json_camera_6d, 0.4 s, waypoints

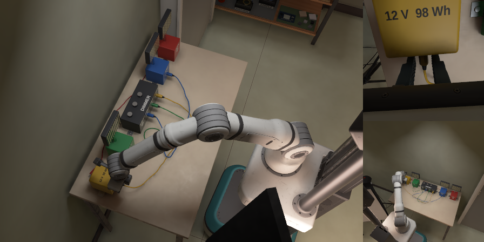R -242 247 1404, -12 44 89, 33 -83 45, 25. Base. Camera 1416, 3 -47 -88
{"arm": {"position": [-0.242, 0.247, 1.404], "rotation": [-0.935, -0.353, 0.046, 0.334, -0.827, 0.452], "gripper": 0.025}, "base": [0.000, 0.000, 0.000]}

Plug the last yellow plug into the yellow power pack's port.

{"arm": {"position": [-0.190, 0.233, 1.353], "rotation": [-0.933, -0.358, 0.039, 0.336, -0.827, 0.452], "gripper": 0.025}, "base": [0.000, 0.000, 0.000]}
